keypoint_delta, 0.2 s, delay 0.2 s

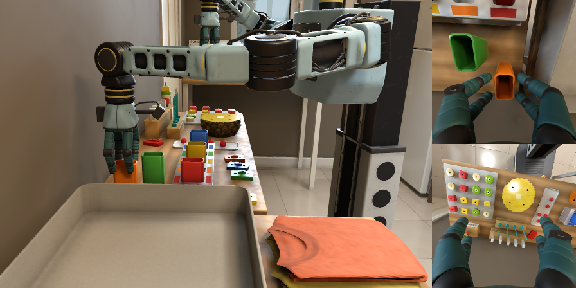R -23 82 1388, 0 100 0, 16 0 -99, 112, tips 19 -66 131, 19 66 131, -19 66 131, -19 -66 131. L -195 283 776, 0 100 0, 3 0 -100, 39, tips 19 28 131, 19 -28 131, -19 -28 131, -19 28 131. Base. Camera 367, 0 29 96, 100 -1 0

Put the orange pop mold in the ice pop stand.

R500500500t500500500i500500500m500500500r500500500 L501499500499500513500500487t500493500i500507500m500508500r500492500
